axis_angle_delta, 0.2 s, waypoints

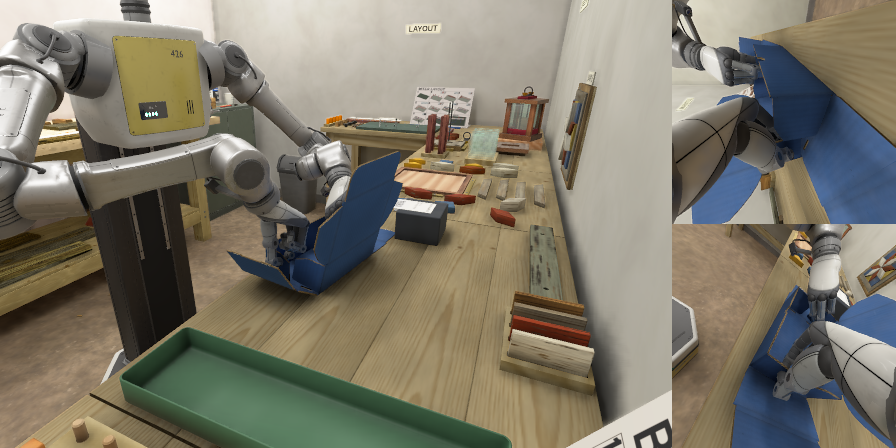R 572 -96 42, 4 -10 -99, 7 99 -10, 0, tips 19 43 121, 20 57 123, 7 48 68, -11 47 60. L 629 114 39, 74 3 -67, -5 100 -1, 0, tips 18 -45 133, 24 -57 135, 7 -57 135, -11 -47 60. Base. Camera 1046 -610 407, -52 77 -37, 83 56 0

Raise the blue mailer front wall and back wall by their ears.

right position: 0.0 -0.1 -0.4; rotation: 0.48 0.04 -0.88 0.2; thumb: 0.4 2.8 -1.4; index: 0.5 -2.4 -1.7; middle: 0.0 0.0 0.0; ring: 0.0 0.0 0.0
left position: -0.7 0.1 -1.2; rotation: 0.08 -1.00 0.00 8.0; thumb: 0.4 -3.7 -2.1; index: -0.4 1.9 -1.0; middle: -0.2 1.9 -1.2; ring: 0.0 0.0 0.0
base: 0.0 0.0 0.0
